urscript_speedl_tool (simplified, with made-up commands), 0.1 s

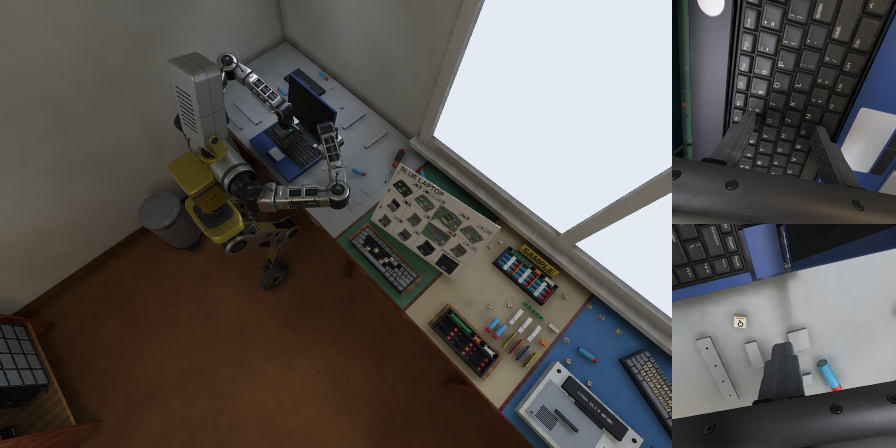R -39 1188 866, 10 99 9, 74 -14 66, 0. L -247 1231 993, 0 100 0, -74 0 -67, 60. Base. Camera 1268, -2 91 41, 100 2 0

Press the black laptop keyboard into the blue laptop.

right: speedl(in_tool([0.000, 0.000, 0.000, 0.00, 0.00, 0.00]), a=5)
right: rq_move(255)
left: speedl(in_tool([-0.002, 0.001, -0.026, 0.00, 0.00, 0.00]), a=5)
left: rq_move(116)
set_base([0.000, 0.000, 0.00])
